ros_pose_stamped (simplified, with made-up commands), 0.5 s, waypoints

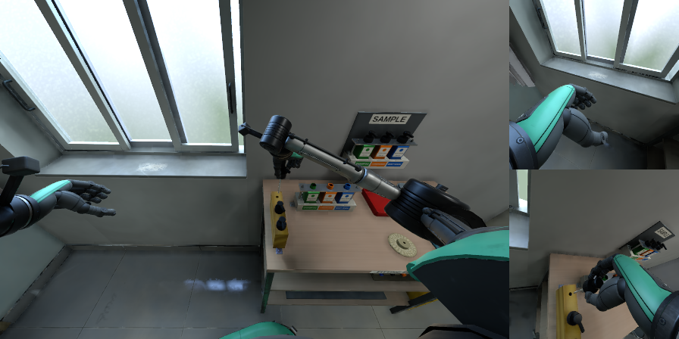R 483 -235 223, 1 0 -100, 63 -78 1, 23, tips 15 27 124, 24 65 125, 6 66 125, -10 43 56, -22 41 51. L 467 254 253, 25 -52 -82, -91 -42 -1, 64, tips 15 -7 124, 21 -86 125, 4 -86 126, -12 -87 121, -28 -89 109. Base. Camera 102 -24 599, 72 -22 -65, -28 -96 1
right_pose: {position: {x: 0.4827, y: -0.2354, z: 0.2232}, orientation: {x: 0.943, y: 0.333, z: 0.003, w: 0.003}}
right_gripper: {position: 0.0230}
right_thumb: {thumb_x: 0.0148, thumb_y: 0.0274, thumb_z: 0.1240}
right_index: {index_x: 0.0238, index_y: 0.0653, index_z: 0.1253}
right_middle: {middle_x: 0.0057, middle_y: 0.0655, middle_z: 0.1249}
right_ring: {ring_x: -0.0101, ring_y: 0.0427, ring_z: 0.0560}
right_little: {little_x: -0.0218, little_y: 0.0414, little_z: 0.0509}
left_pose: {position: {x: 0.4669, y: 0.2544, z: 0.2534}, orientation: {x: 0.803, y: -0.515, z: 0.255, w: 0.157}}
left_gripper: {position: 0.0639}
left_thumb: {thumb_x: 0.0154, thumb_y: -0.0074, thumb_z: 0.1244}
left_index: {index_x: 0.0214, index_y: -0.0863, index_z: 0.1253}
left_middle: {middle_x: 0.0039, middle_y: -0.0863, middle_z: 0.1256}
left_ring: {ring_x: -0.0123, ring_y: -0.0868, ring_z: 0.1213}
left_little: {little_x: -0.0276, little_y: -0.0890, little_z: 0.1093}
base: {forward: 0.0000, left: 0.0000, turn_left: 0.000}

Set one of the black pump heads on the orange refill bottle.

right_pose: {position: {x: 0.4758, y: -0.3018, z: 0.2480}, orientation: {x: 0.876, y: 0.483, z: 0.000, w: 0.001}}
right_gripper: {position: 0.0085}
right_thumb: {thumb_x: 0.0162, thumb_y: 0.0465, thumb_z: 0.1180}
right_index: {index_x: 0.0227, index_y: 0.0549, index_z: 0.1223}
right_middle: {middle_x: 0.0054, middle_y: 0.0562, middle_z: 0.1220}
right_ring: {ring_x: -0.0101, ring_y: 0.0433, ring_z: 0.0558}
right_little: {little_x: -0.0207, little_y: 0.0397, little_z: 0.0521}
left_pose: {position: {x: 0.4667, y: 0.2538, z: 0.2533}, orientation: {x: 0.802, y: -0.517, z: 0.254, w: 0.159}}
left_gripper: {position: 0.0641}
left_thumb: {thumb_x: 0.0155, thumb_y: -0.0073, thumb_z: 0.1244}
left_index: {index_x: 0.0213, index_y: -0.0865, index_z: 0.1253}
left_middle: {middle_x: 0.0039, middle_y: -0.0865, middle_z: 0.1256}
left_ring: {ring_x: -0.0122, ring_y: -0.0861, ring_z: 0.1212}
left_little: {little_x: -0.0275, little_y: -0.0891, little_z: 0.1096}
base: {forward: -0.0001, left: -0.0003, turn_left: 0.000}
